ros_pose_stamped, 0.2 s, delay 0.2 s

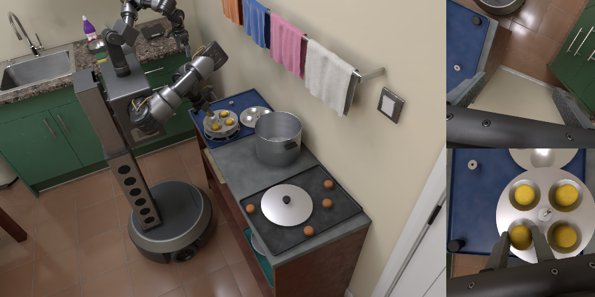R 399 -9 123, 41 10 -91, 23 -97 0, 35. L 412 372 308, 0 0 -100, -16 99 0, 110. Base. Camera 47 -1363 1184, 20 69 -69, 91 -39 -12
right_pose: {position: {x: 0.3986, y: -0.0094, z: 0.1229}, orientation: {x: -0.970, y: -0.111, z: -0.214, w: 0.025}}
right_gripper: {position: 0.0346}
left_pose: {position: {x: 0.4122, y: 0.3722, z: 0.3079}, orientation: {x: 0.082, y: -0.997, z: 0.002, w: 0.001}}
left_gripper: {position: 0.1100}
base: {forward: 0.0000, left: 0.0000, turn_left: 0.000}

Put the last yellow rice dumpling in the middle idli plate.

right_pose: {position: {x: 0.3995, y: -0.0101, z: 0.1036}, orientation: {x: -0.970, y: -0.111, z: -0.214, w: 0.025}}
right_gripper: {position: 0.0333}
left_pose: {position: {x: 0.4123, y: 0.3718, z: 0.3078}, orientation: {x: 0.082, y: -0.997, z: 0.002, w: 0.001}}
